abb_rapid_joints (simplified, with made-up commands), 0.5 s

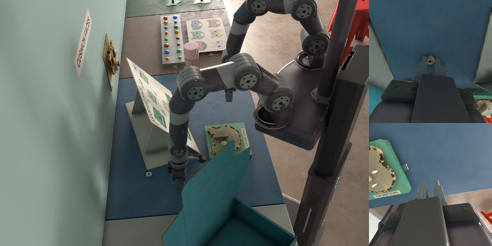R joints -27 26 46 94 0 14 -9, 357 -37 101, 0 0 -100, 59 -81 0, 20. L joints 45 46 36 90 -1 7 -15, 308 435 25, 0 0 -100, 49 -87 0, 21. Torso joints 881. Base. Camera -261 1121 1229, 44 -57 -70, -83 -56 -6
T_ROB_R: MoveAbsJ [-27.0,25.8,45.8,94.0,0.1,14.4,-8.9], v10, fine, tool0;
T_ROB_R: g_MoveTo 19.7;
T_ROB_L: MoveAbsJ [44.7,46.1,36.5,89.7,-0.8,7.5,-14.8], v10, fine, tool0;
T_ROB_L: g_MoveTo 20.6;
Set_torso [880.5];
Set_base [0.0,0.0,0.0];

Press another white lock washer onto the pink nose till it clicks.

T_ROB_R: MoveAbsJ [-27.1,26.0,45.6,93.8,0.0,14.7,-8.7], v10, fine, tool0;
T_ROB_L: MoveAbsJ [44.7,48.2,36.6,88.1,-0.7,7.0,-15.0], v20, fine, tool0;
T_ROB_L: g_MoveTo 0.0;
Set_base [0.0,0.1,0.0];
